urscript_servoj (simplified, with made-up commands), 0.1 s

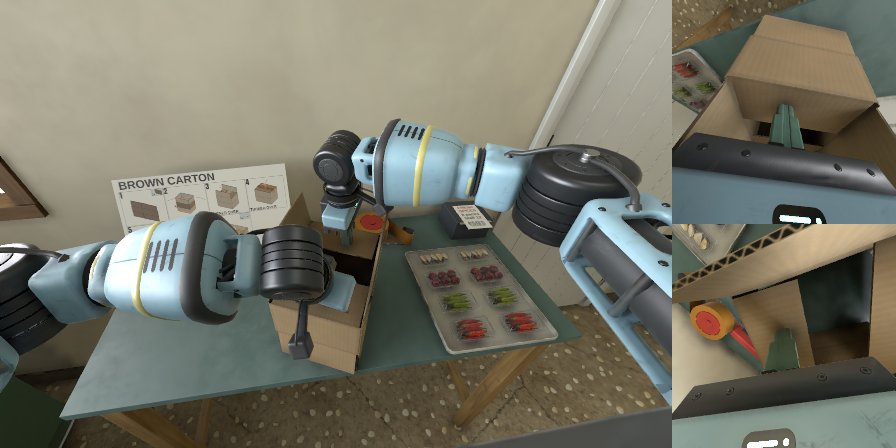R joints 102 17 -97 75 85 -87 -3, 550 -103 201, 10 -11 -99, -87 47 -14, 0. L joints 90 16 -87 114 55 -84 69, 408 -43 201, 39 -23 -89, 49 87 -1, 0. Torso joints 505. Base. Head -9 40. Camera 113 -13 620, 76 -11 -64, -15 -99 0
right: servoj([1.7881, 0.3038, -1.6873, 1.3154, 1.4868, -1.5179, -0.0541])
right: rq_move(255)
left: servoj([1.5636, 0.2722, -1.5125, 1.9888, 0.9663, -1.4665, 1.1997])
left: rq_move(255)
set_torso([0.505])
set_base([0.000, 0.000, 0.0000])
set_head([-0.1487, 0.7006])

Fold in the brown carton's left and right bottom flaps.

right: servoj([1.7865, 0.2894, -1.6854, 1.2936, 1.4852, -1.5149, -0.0617])
left: servoj([1.5596, 0.2560, -1.5159, 1.9805, 0.9702, -1.4698, 1.2043])
set_base([0.000, 0.000, -0.0001])
